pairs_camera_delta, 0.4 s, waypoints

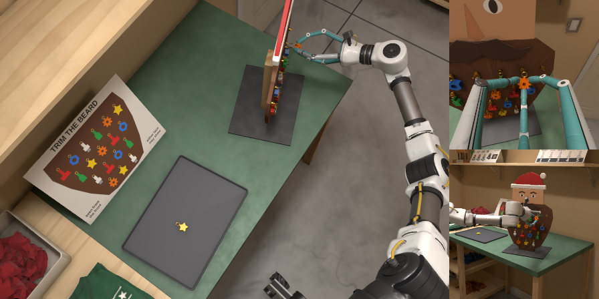R 240 -327 1372, -84 -21 50, 53 -50 69, 21, tips 0 -16 199, 14 8 199, -15 8 199. Base. Camera 1415, -3 -38 -93

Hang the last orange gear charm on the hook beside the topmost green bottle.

position x=-18 y=-1 z=+8 grip=-15 thumb thumb_x=+0 thumb_y=+10 thumb_z=-4 index index_x=-13 index_y=-9 index_z=-5 middle middle_x=+13 middle_y=-7 middle_z=-4 | base forward=+0 left=+0 turn_left=+0.0
